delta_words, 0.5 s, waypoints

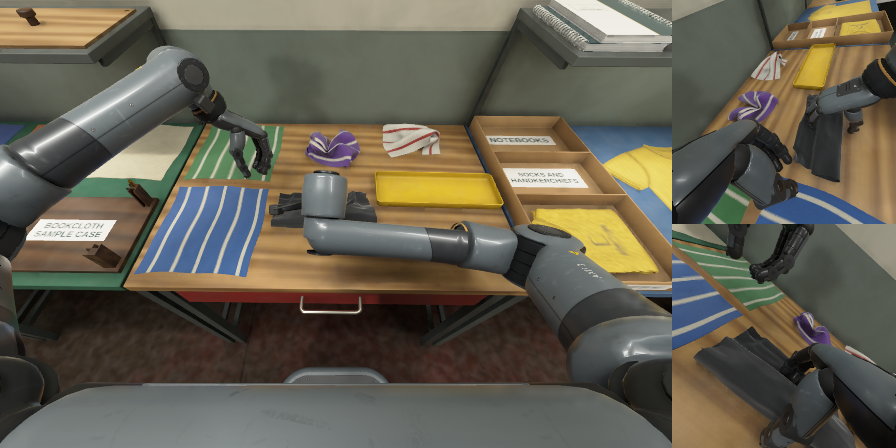R -39 508 383, 0 100 0, -3 0 100, 75, tips 17 1 124, 28 92 125, 6 92 125, -17 93 121. L -188 409 440, 0 92 -40, -71 -28 -64, 21, tips 17 -28 124, 25 -66 125, 6 -66 125, -14 -66 121. Base. Head 0 55. Camera 1306, 0 82 57, 100 0 0

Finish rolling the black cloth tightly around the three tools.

R down 2 close 3t500504500i500500500m500499500r500495500 L right 0 open 1t500500500i500500500m500500500r500500500 B500500500
